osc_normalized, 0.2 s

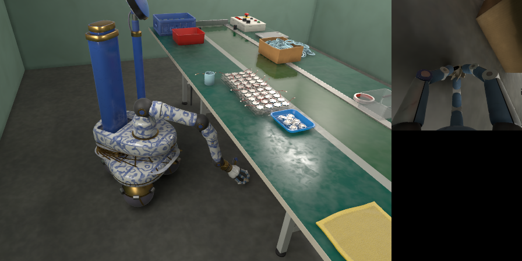R 628 305 41, 67 40 -63, 70 -62 35, 20, tips 0 -16 147, 17 10 147, -16 9 146. Camera 971 -1217 1415, -36 76 -55, 90 44 2

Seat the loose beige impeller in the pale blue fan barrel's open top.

[-0.079, -0.113, 0.002, 0.000, 0.000, 0.000, 0.93, 0.000, 0.000, 0.000, 0.000, 0.000, 0.000, 0.000, 0.000, 0.000]
